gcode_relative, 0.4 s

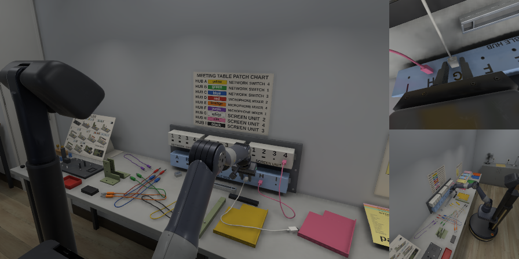R 755 -22 70, 54 0 -84, 1 100 0, 29. Base. Camera -268 -271 640, 85 45 -29, 46 -89 -1

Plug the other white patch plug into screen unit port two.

G91 G1 X-4.4 Y-0.6 Z6.1 A0.0 B0.0 C0.0 S34.7
M100 (base) -0.3 0.0 0.0
